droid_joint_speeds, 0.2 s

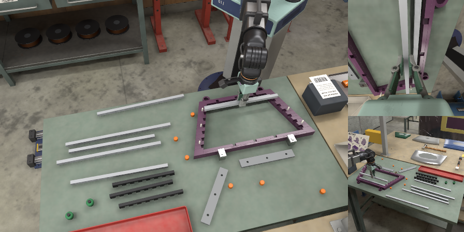R joints -36 87 48 41 0 -87 69, 491 325 65, 0 0 -100, -54 -84 0, 11. Torso joints 680. Base. Camera 1166 628 965, -40 -40 -82, -70 71 -1

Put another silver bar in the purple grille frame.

[0.00, -0.12, 0.002, 0.002, 0.00, 0.12, 0.00, 1.00, 0.000, 0.000, 0.000, 0.00]
